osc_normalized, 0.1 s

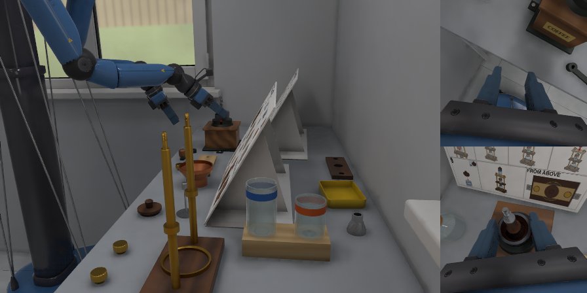R 546 175 132, 69 30 -66, 40 -92 0, 52. L 349 220 95, 48 16 -86, 31 -95 0, 41. Base. Camera 765 -1145 397, -16 94 -28, 99 16 -3

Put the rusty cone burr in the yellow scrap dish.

[-0.001, -0.002, 0.088, 0.000, 0.000, 0.000, 0.12, 0.000, 0.000, 0.000, 0.000, 0.000, 0.000, 0.14, 0.000, 0.000, 0.000]
